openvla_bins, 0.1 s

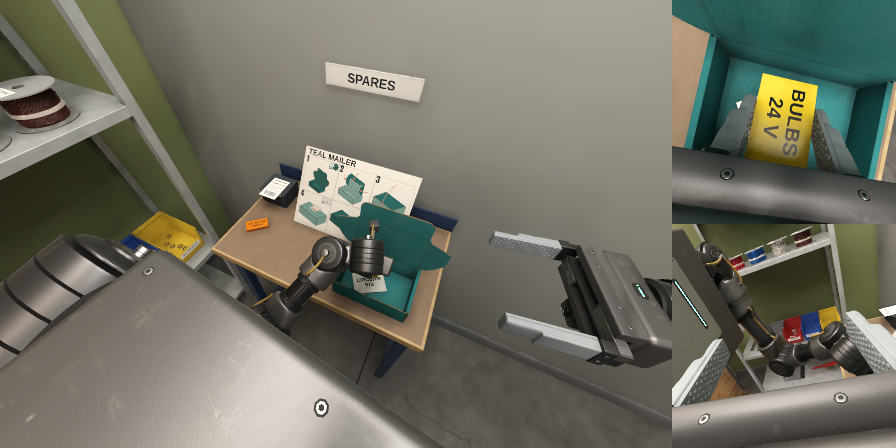R 199 61 288, -94 -21 27, 34 -65 68, 110. L 110 114 730, 21 21 96, 91 32 -27, 51. Base. Camera 771, 0 -64 -77

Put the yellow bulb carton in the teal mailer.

128 128 128 128 128 128 255 130 131 130 124 127 131 111 128 128 128
